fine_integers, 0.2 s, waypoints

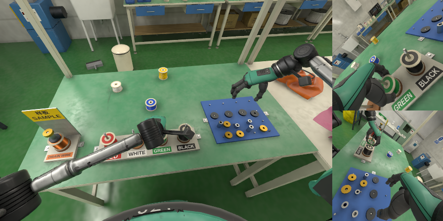R 477 -403 132, 0 1 -100, 36 93 1, 74, tips 15 2 125, 23 91 126, 7 91 125, -10 40 66, -22 39 60. L 385 -30 52, 0 0 -100, -99 17 0, 42, tips 16 -18 124, 24 -74 125, 6 -75 125, -10 -43 56, -22 -42 51. Base. Head -8 49. Camera 95 -11 569, 62 -9 -78, -13 -99 1
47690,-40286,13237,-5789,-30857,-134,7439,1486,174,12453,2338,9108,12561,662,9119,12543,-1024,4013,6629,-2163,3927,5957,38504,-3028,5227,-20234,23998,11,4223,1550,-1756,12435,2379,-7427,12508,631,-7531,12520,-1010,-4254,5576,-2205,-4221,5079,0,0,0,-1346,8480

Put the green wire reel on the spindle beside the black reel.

47740,-40229,13265,-5787,-30856,-136,7544,1495,86,12449,2429,9108,12547,659,9136,12545,-1035,4029,6566,-2099,3794,5798,38473,-3059,5162,-20236,23994,16,4894,1562,-1435,12462,2399,-7718,12549,635,-7809,12554,-1059,-4208,5625,-2169,-4220,5077,43,32,-4,-1369,8464
